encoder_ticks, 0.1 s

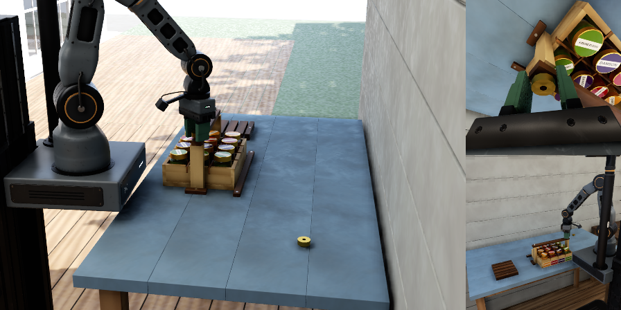R joints -24 4 136 0 40 160, 338 124 963, 0 0 -100, -69 73 0, 36. Torso joints 512. Base. Camera 562 -1474 1492, -8 94 -34, 100 8 1
1775,2096,3592,2051,2503,3874,36,512,0,0,2048

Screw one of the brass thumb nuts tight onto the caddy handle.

1774,2096,3590,2051,2506,3556,43,513,0,0,2048
